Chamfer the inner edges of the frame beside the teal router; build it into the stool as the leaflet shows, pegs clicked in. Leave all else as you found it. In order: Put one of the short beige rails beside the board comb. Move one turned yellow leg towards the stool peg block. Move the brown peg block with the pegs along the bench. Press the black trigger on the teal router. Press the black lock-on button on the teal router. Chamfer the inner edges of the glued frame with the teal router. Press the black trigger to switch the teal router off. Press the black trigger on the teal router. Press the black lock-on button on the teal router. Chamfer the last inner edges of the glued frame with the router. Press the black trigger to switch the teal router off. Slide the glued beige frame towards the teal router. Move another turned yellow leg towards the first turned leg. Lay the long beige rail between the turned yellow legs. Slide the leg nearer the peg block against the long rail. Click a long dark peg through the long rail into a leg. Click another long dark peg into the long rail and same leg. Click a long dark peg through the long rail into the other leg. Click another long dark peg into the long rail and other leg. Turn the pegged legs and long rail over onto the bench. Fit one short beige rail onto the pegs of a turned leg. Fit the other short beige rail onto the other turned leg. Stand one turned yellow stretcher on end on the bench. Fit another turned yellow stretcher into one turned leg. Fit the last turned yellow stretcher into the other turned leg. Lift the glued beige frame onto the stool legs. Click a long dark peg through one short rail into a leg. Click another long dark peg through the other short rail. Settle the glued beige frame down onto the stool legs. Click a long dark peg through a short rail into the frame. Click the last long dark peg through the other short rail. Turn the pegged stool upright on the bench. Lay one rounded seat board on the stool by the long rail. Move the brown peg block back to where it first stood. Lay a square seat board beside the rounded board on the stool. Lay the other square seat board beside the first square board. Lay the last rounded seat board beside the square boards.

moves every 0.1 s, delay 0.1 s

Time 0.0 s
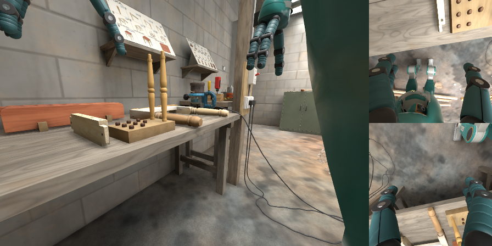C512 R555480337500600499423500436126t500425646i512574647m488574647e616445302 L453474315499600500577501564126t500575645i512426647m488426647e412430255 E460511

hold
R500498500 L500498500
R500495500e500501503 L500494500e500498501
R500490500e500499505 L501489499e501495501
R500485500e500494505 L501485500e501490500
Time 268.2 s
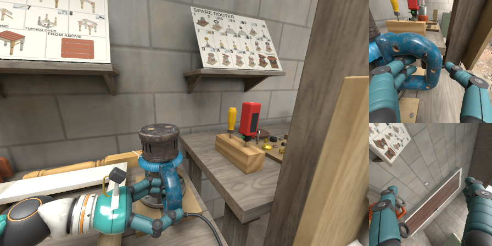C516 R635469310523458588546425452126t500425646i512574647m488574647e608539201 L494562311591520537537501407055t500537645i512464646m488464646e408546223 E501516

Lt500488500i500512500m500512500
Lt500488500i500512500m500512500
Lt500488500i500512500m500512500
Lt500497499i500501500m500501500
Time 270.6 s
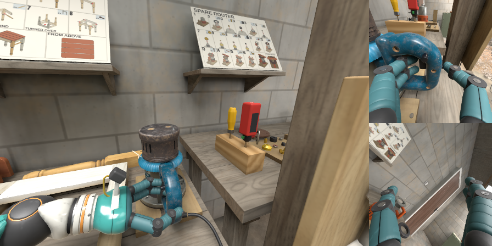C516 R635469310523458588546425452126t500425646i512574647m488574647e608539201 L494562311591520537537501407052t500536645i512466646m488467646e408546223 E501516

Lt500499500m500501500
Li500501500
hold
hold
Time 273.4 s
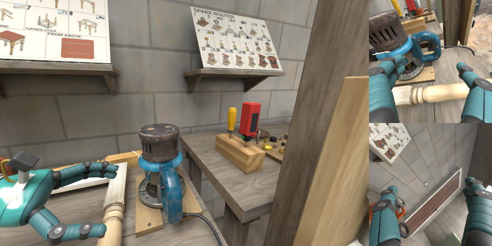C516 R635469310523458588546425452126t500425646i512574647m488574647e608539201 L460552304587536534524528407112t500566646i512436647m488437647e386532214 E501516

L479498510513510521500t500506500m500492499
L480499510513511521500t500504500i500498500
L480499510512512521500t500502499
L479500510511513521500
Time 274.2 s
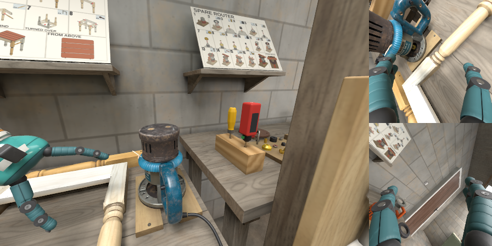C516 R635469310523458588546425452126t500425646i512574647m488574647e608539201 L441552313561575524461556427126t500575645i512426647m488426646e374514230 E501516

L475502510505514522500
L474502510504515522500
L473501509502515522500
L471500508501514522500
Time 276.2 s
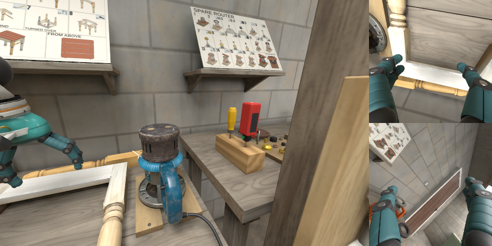C516 R635469310523458588546425452126t500425646i512574647m488574647e608539201 L420551321513598516412519457103t500561646i512440647m488441647e373497249 E501516

L535515488498485477500t500495500i500512500m500512500
L532512489497485478500t500494500i500512500m500512500
L529510489496485479500t500493500i500512500m500512500
L526507490495484479500t500492500i500512500m500510500
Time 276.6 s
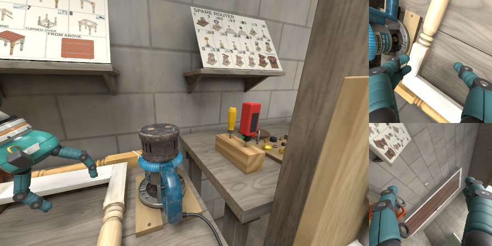C516 R635469310523458588546425452126t500425646i512574647m488574647e608539201 L436557316542589519435544437082t500554646i512454647m488456647e374507241 E501516

L524505490494484479500t500491500i500505500m500505500
L521504490493485479500t500491500i500505500m500503500
L520504490492485480500t500491500
L518503490491484480500t500502500i500501500
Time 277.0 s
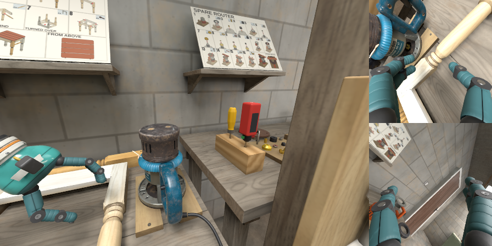C516 R635469310523458588546425452126t500425646i512574647m488574647e608539201 L447559312563574523469552421064t500544646i512462647m488463647e377517232 E501516

L516502490490485480500t500494499i500507499m500507499
L516502490489486480500t500497500i500501500m500501500
L516502491488487480500t500495500
L516501491488487480500t500498500
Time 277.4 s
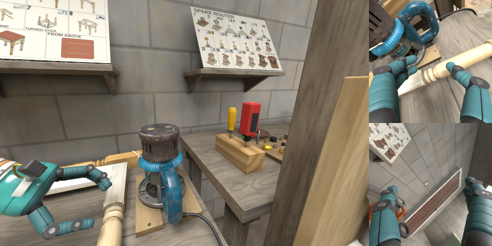C516 R635469310523458588546425452126t500425646i512574647m488574647e608539201 L454559308577556529503542409056t500539646i512466646m488466646e381525223 E501516

L516501490487488480500
L518502490486490479500
L520502490486492479500
L523500490486494479500
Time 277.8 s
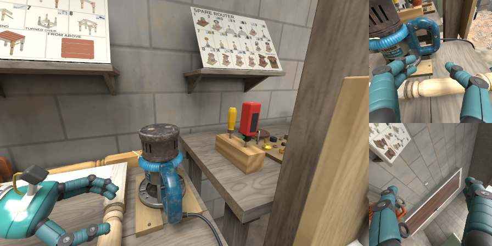C516 R635469310523458588546425452126t500425646i512574647m488574647e608539201 L462560303587537533529517406056t500538646i512465647m488465647e387533214 E501516

L524497491487496480500
L517488498495498487500
L507481506503499495500
L501486506
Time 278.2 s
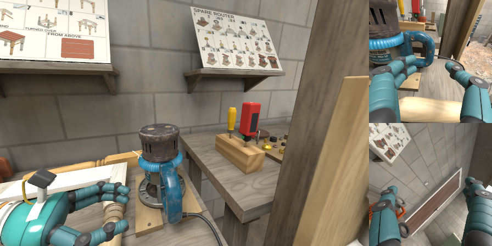C516 R635469310523458588546425452126t500425646i512574647m488574647e608539201 L471556301592520534535498407056t500538646i512465647m488465647e395540210 E501516

L500495502
L500499500501500501500
hold
hold
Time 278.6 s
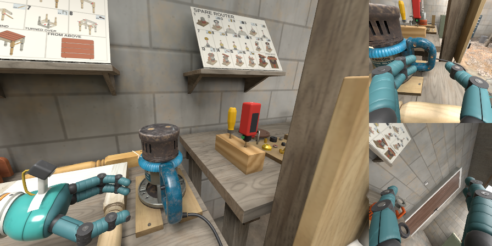C516 R635469310523458588546425452126t500425646i512574647m488574647e608539201 L471553302592519535536501407056t500538646i512465647m488465647e395540211 E501516

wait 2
Li500514501
Li500520496
Li500521495
Li500520493
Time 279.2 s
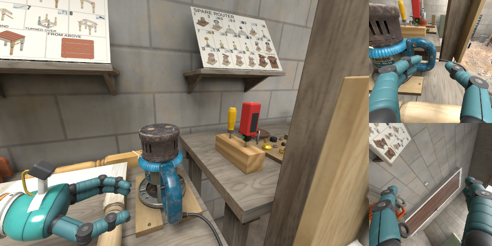C516 R635469310523458588546425452126t500425646i512574647m488574647e608539201 L471553302592519535536501407049t500538646i512479645m488465647e395540211 E501516

Li500519492
Li500518491
Li500517489
Li500516488
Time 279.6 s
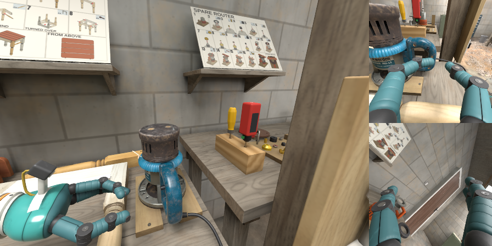C516 R635469310523458588546425452126t500425646i512574647m488574647e608539201 L471553302592519535536501407038t500538646i512501636m488465647e395540211 E501516

Li500515487
Li500514486
Li500510488
Li500506490
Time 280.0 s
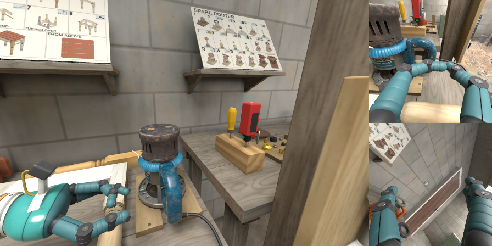C516 R635469310523458588546425452126t500425646i512574647m488574647e608539201 L471553302592519535536501407029t500538646i512519620m488465647e395540211 E501516

L502500501i500503492
L512502504i500501493
L523505508i500500493
L530506510500499500500i500500493
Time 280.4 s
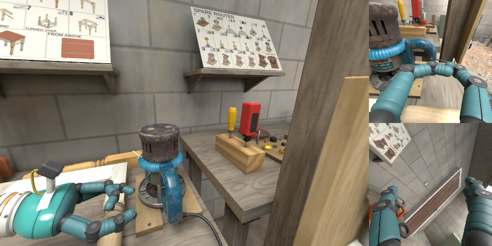C516 R635469310523458588546425452126t500425646i512574647m488574647e608539201 L475554304592519535536501407026t500537645i512523610m488465647e396540212 E501516

L531505511i500500493
L526505509i500499493
L519504507i500499494
L516503506i500499495
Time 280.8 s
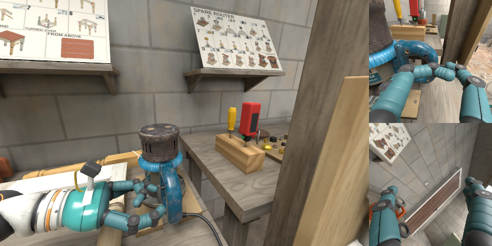C516 R635469310523458588546425452126t500425646i512574647m488574647e608539201 L487556308591519536536501407027t500538645i512522601m488465647e403544218 E501516

L515503506
L512503504
L509502503e502500505
hold
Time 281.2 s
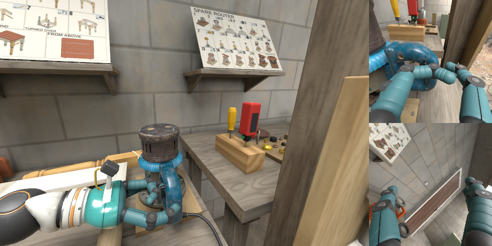C516 R635469310523458588546425452126t500425646i512574647m488574647e608539201 L493557310591519536536501407027t500538646i512522597m488465647e407545222 E501516

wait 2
L500500500
Lt500505500m500509500
Lt500495498m500512501
Lt500474497m500517498
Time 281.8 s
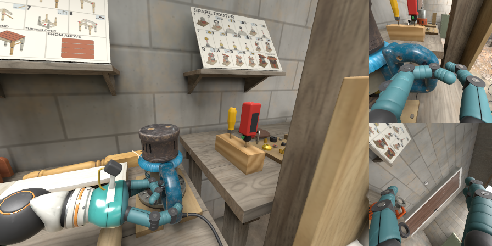C516 R635469310523458588546425452126t500425646i512574647m488574647e608539201 L493557311591519536537501407027t500538646i512522597m488466647e407545223 E501516

Lt500473497m500518497
Lt500474494m500520494
Lt500474492m500520493
Lt500474492m500520493
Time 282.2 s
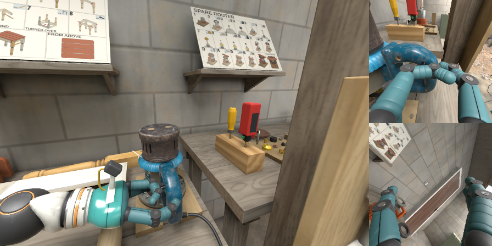C516 R635469310523458588546425452126t500425646i512574647m488574647e608539201 L493557310592519536536501407007t500523645i512522597m488475647e407545223 E501516

Lt500474491
Lt500474491
hold
Lt500474491
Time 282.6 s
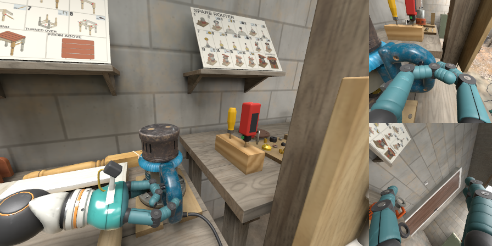C516 R635469310523458588546425452126t500425646i512574647m488574647e608539201 L494557310592519535535501406004t500519646i512522597m488473647e406545223 E501516

L498500505500498500500
hold
hold
hold
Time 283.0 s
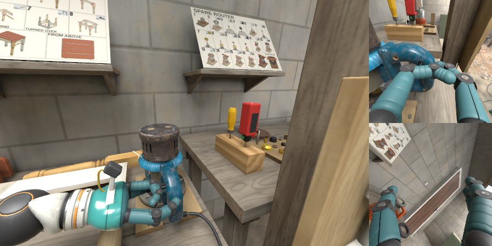C516 R635469310523458588546425452126t500425646i512574647m488574647e608539201 L494557309592519535535501407003t500517647i512522597m488472648e406545223 E501516

hold
Li500499508
Li500496511
Li500495511
